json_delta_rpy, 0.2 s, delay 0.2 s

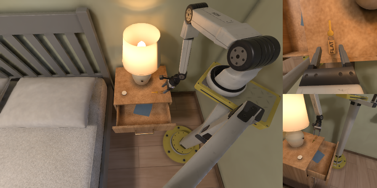R 372 -62 611, 34 36 -87, 72 -69 0, 45. Camera 154 431 1429, 33 -37 -87, -74 -67 0

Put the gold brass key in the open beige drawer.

{"arm": {"position": {"x": 2.4, "y": -1.7, "z": -20.3}, "rotation": {"roll": 0.4, "pitch": -0.3, "yaw": -0.5}}}
